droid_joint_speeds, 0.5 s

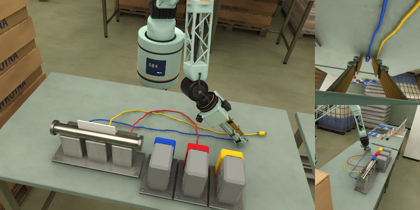R joints -19 50 111 -97 -44 28, 686 476 29, -8 70 -71, -99 -11 0, 39. Torso joints 147. Camera 1548 204 866, -76 -9 -65, -18 98 7

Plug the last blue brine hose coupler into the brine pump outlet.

[0.00, 0.00, 0.00, 0.00, -0.01, 0.00, 1.00, 0.000]
